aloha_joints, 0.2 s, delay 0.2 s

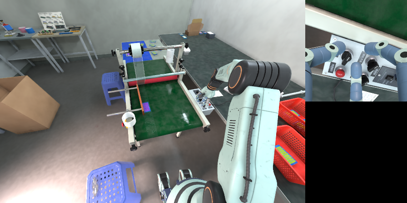R joints 27 41 79 10 53 -28, 512 -252 114, 1 6 -100, 100 -7 1, 31, tips 0 -26 146, 20 11 145, -19 12 145. Torso joints 241. Base. Head -7 50. Camera 51 200 734, 64 -8 -77, -13 -99 0
[0.468, 0.717, 1.373, 0.169, 0.930, -0.492, 0.22, 0.000, -0.026, 0.146, 0.020, 0.011, 0.145, -0.019, 0.012, 0.145, 0.241, 0.000, 0.000, 0.000, -0.130, 0.874]

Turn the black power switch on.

[0.507, 0.746, 1.323, 0.102, 0.939, -0.428, 0.28, 0.000, -0.028, 0.147, 0.025, 0.014, 0.146, -0.024, 0.014, 0.146, 0.241, 0.000, 0.000, 0.000, -0.130, 0.873]
